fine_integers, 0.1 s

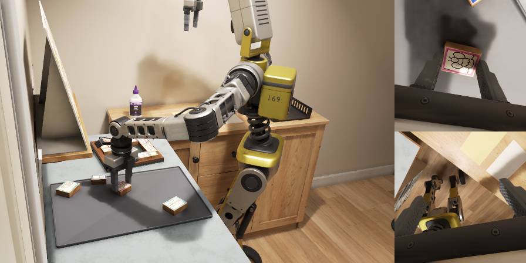R 387 -253 451, 0 0 -100, 0 -100 0, 110. L 353 471 36, 0 0 -100, -29 -96 0, 51. Base. Camera -180 1444 756, 25 -87 -42, -95 -31 7
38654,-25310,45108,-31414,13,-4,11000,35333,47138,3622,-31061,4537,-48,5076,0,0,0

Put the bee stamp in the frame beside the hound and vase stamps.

38656,-25314,45108,-31414,14,-4,11000,35331,47138,4522,-31064,4532,-62,4164,1,-2,-3
